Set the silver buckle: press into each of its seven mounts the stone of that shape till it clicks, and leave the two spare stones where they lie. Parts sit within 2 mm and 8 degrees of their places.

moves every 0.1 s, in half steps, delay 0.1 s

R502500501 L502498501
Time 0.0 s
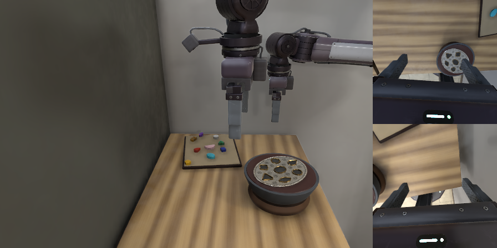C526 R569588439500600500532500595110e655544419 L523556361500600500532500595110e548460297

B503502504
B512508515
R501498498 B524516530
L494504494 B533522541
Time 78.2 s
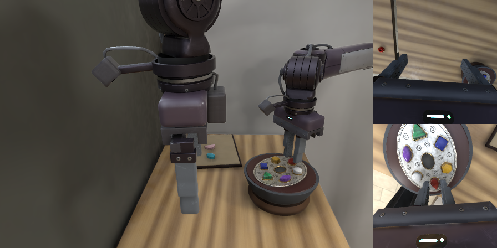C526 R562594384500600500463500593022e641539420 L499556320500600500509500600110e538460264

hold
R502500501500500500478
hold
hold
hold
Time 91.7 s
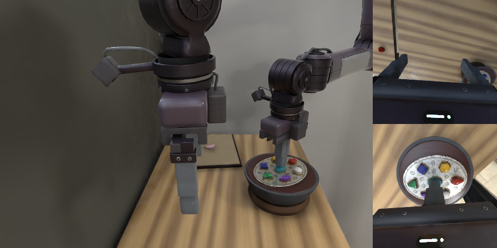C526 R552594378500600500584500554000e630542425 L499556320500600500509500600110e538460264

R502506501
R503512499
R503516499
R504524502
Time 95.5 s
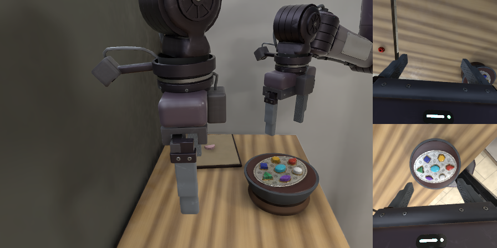C526 R553569378499600500584501554089e627542423 L499556320500600500509500600110e538460264

done
